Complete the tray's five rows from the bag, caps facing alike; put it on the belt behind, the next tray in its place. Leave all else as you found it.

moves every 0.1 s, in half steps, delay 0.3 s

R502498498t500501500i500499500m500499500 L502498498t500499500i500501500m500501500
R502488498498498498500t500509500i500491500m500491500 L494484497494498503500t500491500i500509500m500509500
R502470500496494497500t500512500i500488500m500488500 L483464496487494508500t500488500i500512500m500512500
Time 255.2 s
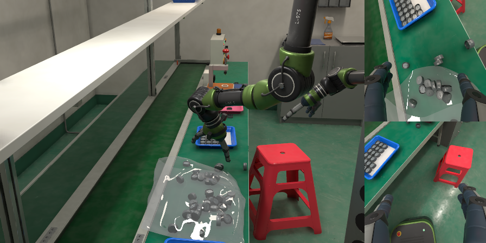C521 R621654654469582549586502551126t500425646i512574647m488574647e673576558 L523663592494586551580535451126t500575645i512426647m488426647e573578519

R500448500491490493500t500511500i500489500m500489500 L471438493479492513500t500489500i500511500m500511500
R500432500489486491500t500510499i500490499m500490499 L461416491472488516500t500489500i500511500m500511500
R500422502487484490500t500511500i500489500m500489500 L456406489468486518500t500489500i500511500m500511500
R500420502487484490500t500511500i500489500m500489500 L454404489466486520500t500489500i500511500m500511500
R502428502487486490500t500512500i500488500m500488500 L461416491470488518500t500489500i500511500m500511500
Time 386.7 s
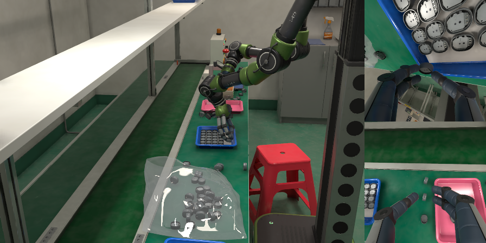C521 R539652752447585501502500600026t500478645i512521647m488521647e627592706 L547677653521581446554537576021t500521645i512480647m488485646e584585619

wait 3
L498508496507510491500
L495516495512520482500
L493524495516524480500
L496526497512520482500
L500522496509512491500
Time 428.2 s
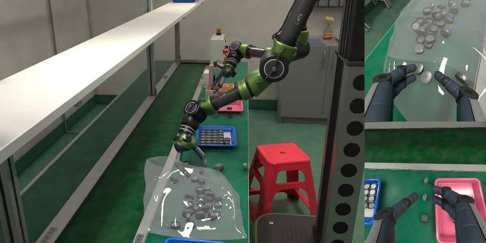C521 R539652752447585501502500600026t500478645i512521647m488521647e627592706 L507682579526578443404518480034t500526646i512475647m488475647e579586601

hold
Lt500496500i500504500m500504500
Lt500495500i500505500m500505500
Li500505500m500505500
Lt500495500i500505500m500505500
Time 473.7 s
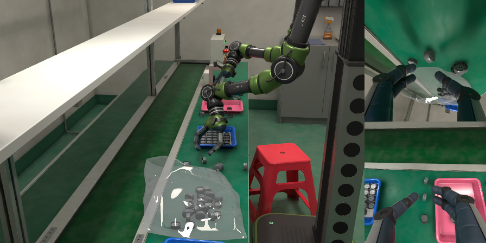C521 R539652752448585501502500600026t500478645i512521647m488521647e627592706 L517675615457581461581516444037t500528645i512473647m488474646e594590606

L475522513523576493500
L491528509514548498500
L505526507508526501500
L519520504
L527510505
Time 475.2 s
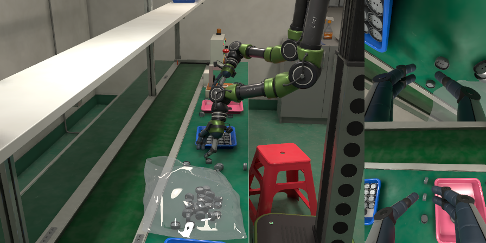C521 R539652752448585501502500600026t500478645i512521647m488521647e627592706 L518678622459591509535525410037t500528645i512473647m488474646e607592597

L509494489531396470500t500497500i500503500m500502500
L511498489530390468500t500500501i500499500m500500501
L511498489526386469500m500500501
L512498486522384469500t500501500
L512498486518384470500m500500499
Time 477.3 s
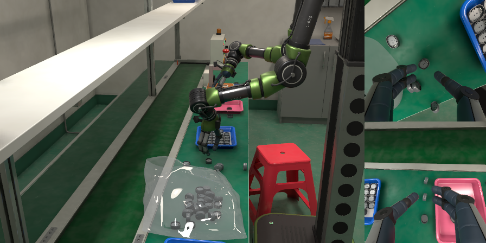C521 R539652752447585501502500600026t500478645i512521647m488521647e627592706 L524676616500600500570500572034t500526645i512475646m488475646e593590596

L500530500
hold
hold
L502500500
Lt500496500i500504500m500504500
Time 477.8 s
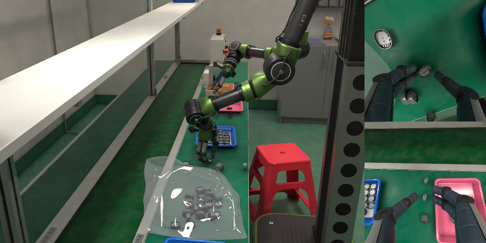C521 R539652752448585501502500600026t500478645i512521647m488521647e627592706 L523685616508600501563494578034t500526645i512475646m488475646e583588597

Lt500495500
Lt500495500i500504500m500504500
Lt500495500i500504500m500504500
Li500504500m500504500
Lt500498499i500501500m500501500
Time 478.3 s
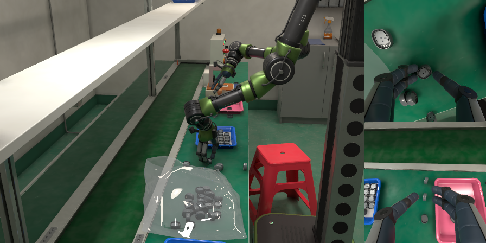C521 R539652752448585501502500600026t500478645i512521647m488521647e627592706 L523685616507600501563495578028t500523645i512478646m488478646e583588597

Lt500495498i500503499m500503499
Lt500492497i500505498m500505498
Lm500506498
Li500506498m500506498
Lt500493498
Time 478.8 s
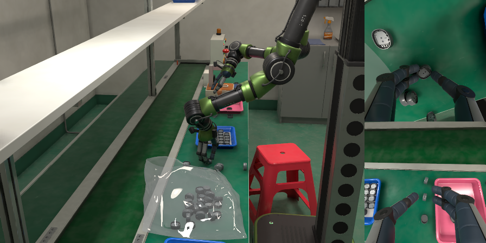C521 R539652752447585501502500600026t500478645i512521647m488521647e627592706 L523685616507600501563495578022t500519645i512480646m488480646e583588597

hold
hold
L502484502502500502500
L505468507505500505500
L513450527512502517500
L525440553520502532500
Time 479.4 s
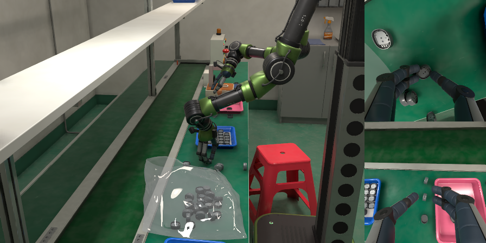C521 R539652752448585501502500600026t500478645i512521647m488521647e627592706 L523685616507600501563495578021t500518645i512481646m488481646e583588597

L541438590528504547500
L553444620533506554500
L560458644529508553500
L561474656521508544500
L560486662512508531500
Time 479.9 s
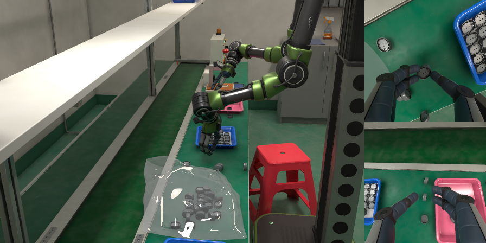C521 R539652752448585501502500600026t500478645i512521647m488521647e627592706 L525677624494599510564496577021t500518645i512481646m488481646e598591596

L559494666502508516500
L559500668490508501500
L559506670480508486500
L555516667470508471500
L549522657463508460500
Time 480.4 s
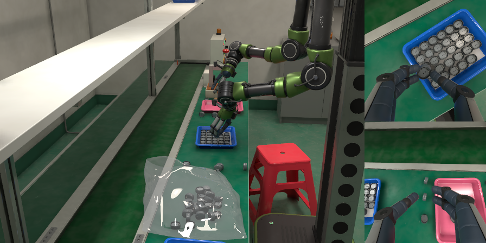C521 R539652752447585501502500600026t500478645i512521647m488521647e627592706 L536671654468592523568506573021t500518645i512481646m488481646e616592593

L540524630463506458500
L532518597467504464500
L521510556479502476500
hold
hold
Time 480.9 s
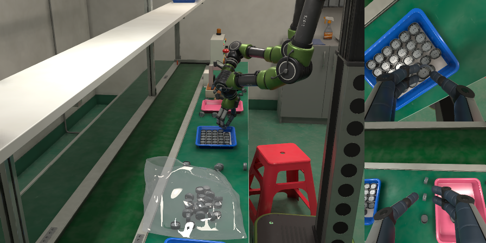C521 R539652752448585501502500600026t500478645i512521647m488521647e627592706 L546675685485599505573508568021t500518645i512481646m488481646e597590610

hold
hold
L500498500
hold
L502500500
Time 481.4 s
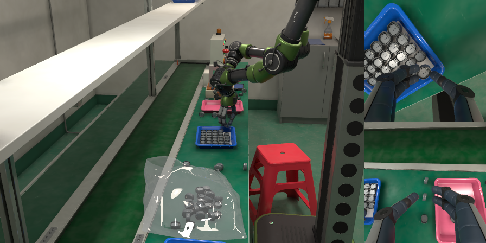C521 R539652752447585501502500600026t500478645i512521647m488521647e627592706 L549676692496600495574507567021t500518645i512481646m488481646e590586621

L504508498502504498500
L506518497504508498500
L504526498504508498500
L504530498504506498500
L502524498
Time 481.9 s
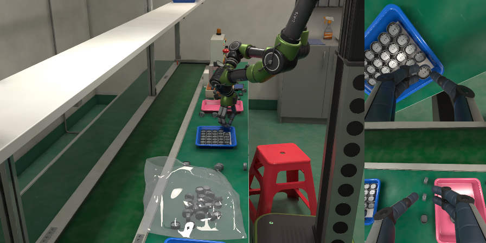C521 R539652752447585501502500600026t500478645i512521647m488521647e627592706 L549676692496600495574506567021t500518645i512481646m488481646e590586622

L502518498t500495499i500505499m500504499
Lt500498500i500502500m500502500
Lt500501500i500499500m500499500
L502500498t500502500i500498500m500498500
hold
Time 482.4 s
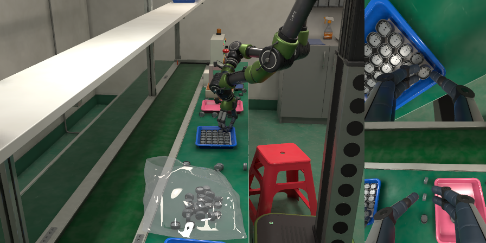C521 R539652752448585501502500600026t500478645i512521647m488521647e627592706 L550682692497600498577504564021t500518645i512481646m488481646e587584624

hold
hold
Li500501500
hold
Lm500501500
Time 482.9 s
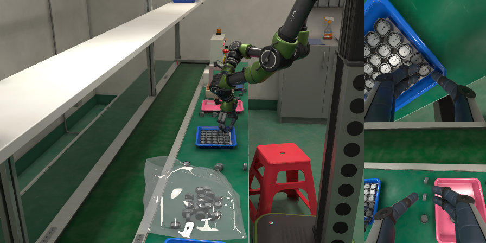C521 R539652752447585501502500600026t500478645i512521647m488521647e627592706 L550682692497600498577504564025t500520645i512479646m488479646e587584624

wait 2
R500478466494498497500t500502500i500498500m500498500 L502486498
R497456430487496490500t500505499i500496499m500496499 L499470494i500499500m500499500
R497432390478494485500t500501500i500498500m500498500 L496448482504494502500i500500501m500500501
R495418364474492481500i500501500m500501500 L490430467509486505500
R496412349469490480500i500502500m500502500 L483412442515476506500i500501500
R495410345467490478500 L476396420521466509500
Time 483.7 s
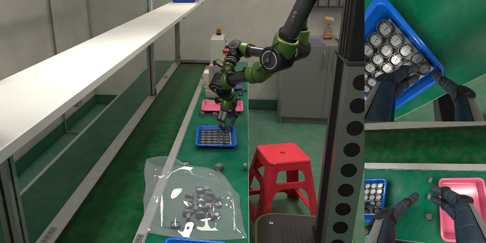C521 R539649746450587497501504600021t500480645i512519646m488519646e628592705 L550680692497600498577504564024t500521645i512479646m488480646e587585623

R496410347467490478500 L470388403527458509500
R494412354467490478500 L467382397531454508500
R497426377472492483500 L467382393531454506500
R497444406478494487500 L467382393533454506500
R499466444 L465382391533454504500
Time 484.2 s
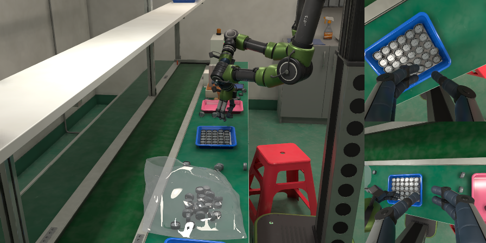C521 R538632717464590477498524597024t500479645i512520646m488520646e631592703 L545661679492599510563498578024t500521645i512480646m488480647e600591606

L465382393534454502500
L465384395534456502500
L468392403532460500500
L474412421526466499500
L481434440520476500500
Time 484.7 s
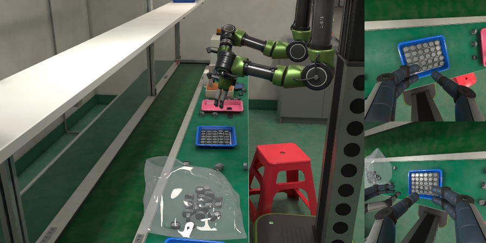C521 R537623702471589465497535594024t500479645i512520646m488520646e631592703 L537638659484594529536479591024t500521645i512480646m488480647e617592592

L489460463512484499500
hold
hold
hold
hold
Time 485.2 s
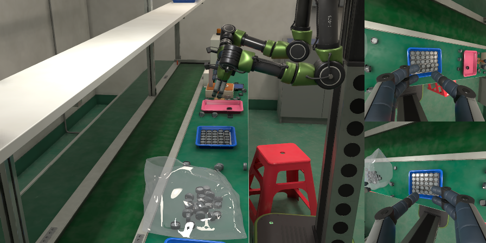C521 R537623701471589465497536593024t500479645i512520646m488520646e631592703 L532623646478589540518464591024t500521645i512480646m488480647e625591592

hold
hold
R504498498
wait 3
L500500500
R502504500 L500506500
R502514500e498516500 L502516500e498516500
R502528500e498530500 L502528500e500530500
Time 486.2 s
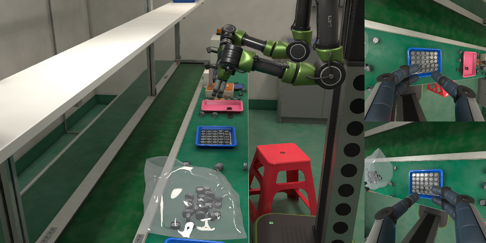C521 R537623701471589465497536593024t500479645i512520646m488520646e631592703 L532623645478589540517464592024t500521645i512480646m488480647e626591592

R502542500e498546500 L504542500e500546500
R502554500e500552500 L502554500e500552500
R502564500e500556500 L502564500e502554500
R502566498e500556500 L502566500e502556500
R502562498e500556500 L502562500e500556500
